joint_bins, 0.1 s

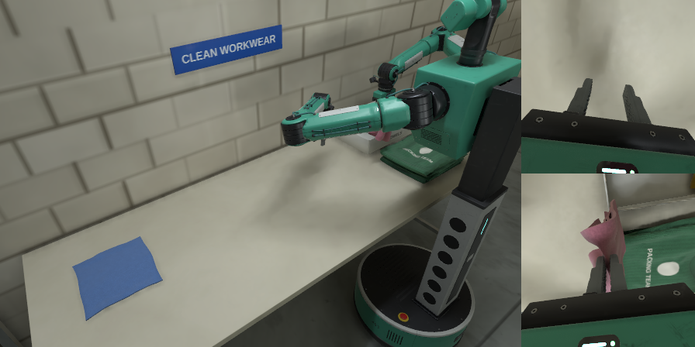R joints 98 34 -105 125 -91 77 -90, 436 -95 270, 0 1 -100, 0 -100 -1, 7. L joints 72 47 -86 108 76 -85 -29, 542 216 184, -1 0 -100, -100 0 1, 46. Torso joints 762. Base. Camera -487 1247 1025, 68 -45 -58, -58 -81 -5

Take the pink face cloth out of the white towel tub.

128 128 128 128 128 128 128 11 128 128 128 128 128 128 128 107 128 126 142 128
